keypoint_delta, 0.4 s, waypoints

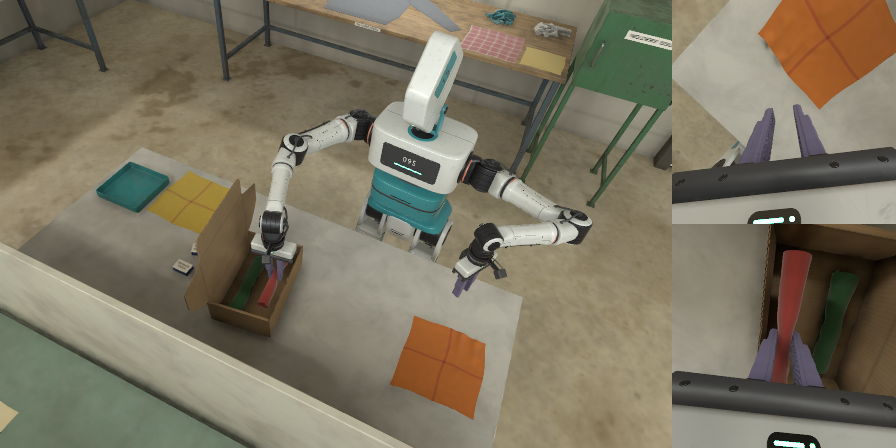R -110 1205 815, 0 100 0, -96 0 28, 21. L 475 1150 750, 0 100 -1, -82 0 -58, 30. Base. Camera 1327, 5 75 65, 100 -7 0

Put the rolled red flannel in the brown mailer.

R493544503493499501508499497 L500500500 B500500500
